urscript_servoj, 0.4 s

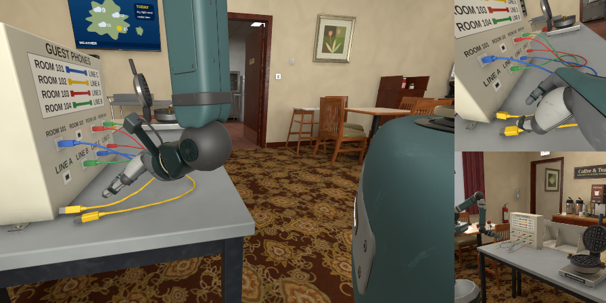R joints -2 48 136 -66 67, 558 57 841, 58 58 -57, 71 -71 0, 15, tips 15 26 125, 15 68 125, 6 44 74. Torso joints 620. Base. Camera 153 235 1023, 56 -78 -28, -81 -59 0
servoj([-0.0407, 0.8329, 2.3677, -1.1538, 1.1745])
rq_move(216)
set_thumb([0.015, 0.026, 0.125])
set_index([0.015, 0.068, 0.125])
set_middle([0.006, 0.044, 0.074])
set_torso([0.620])
set_base([0.000, 0.000, 0.0000])

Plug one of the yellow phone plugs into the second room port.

servoj([-0.1093, 0.8797, 2.2479, -1.0813, 1.1728])
rq_move(217)
set_middle([0.006, 0.044, 0.075])
set_base([0.000, 0.000, 0.0003])
